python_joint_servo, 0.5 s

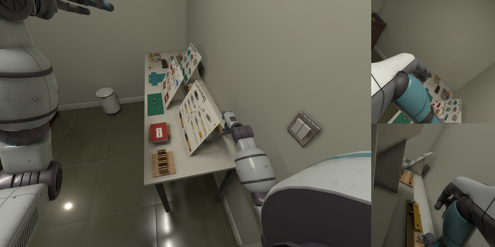R joints 1 14 20 110 5 -44 13, 605 -508 79, 44 -16 -88, 81 -36 47, 38, tips 23 18 143, 22 98 145, 9 55 93. L joints 63 13 -18 118 26 -89 98, 717 18 692, 47 -83 -30, -86 -51 4, 119, tips 21 14 152, 30 -130 154, 6 -130 154. Torso joints 567. Base. Head -22 46. Camera 104 -30 748, 64 -26 -72, -38 -93 0
right.servo_j([0.021, 0.238, 0.347, 1.917, 0.082, -0.770, 0.231])
right.gripper.move(0.038)
right.move_thumb(0.023, 0.018, 0.143)
right.move_index(0.022, 0.098, 0.145)
right.move_middle(0.009, 0.055, 0.093)
left.servo_j([1.100, 0.234, -0.317, 2.065, 0.453, -1.557, 1.719])
left.gripper.move(0.119)
left.move_thumb(0.021, 0.014, 0.152)
left.move_index(0.030, -0.130, 0.154)
left.move_middle(0.006, -0.130, 0.154)
torso.move(0.567)
base.move(0.000, 0.000, 0.000)
head.move(-0.386, 0.803)

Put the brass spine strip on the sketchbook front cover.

right.servo_j([0.186, 0.273, 0.313, 1.750, 0.091, -0.937, 0.240])
right.gripper.move(0.039)
right.move_thumb(0.023, 0.017, 0.143)
left.servo_j([1.099, 0.234, -0.316, 2.066, 0.454, -1.557, 1.719])
head.move(-0.388, 0.803)
